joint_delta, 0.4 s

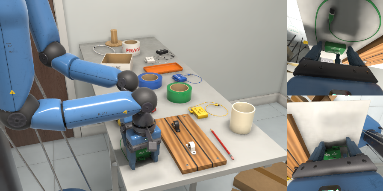R joints 3 -12 106 3 -93 -102, 357 -220 14, 0 5 -100, -99 -15 -1, 68. L joints -45 5 84 18 -67 -40, 369 -163 20, 7 -46 -88, 99 15 0, 80. Torso joints 734. Base. Camera 156 -890 625, 26 84 -48, 95 -30 -1

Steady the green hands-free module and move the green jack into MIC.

L500500500500499500462 B500500500
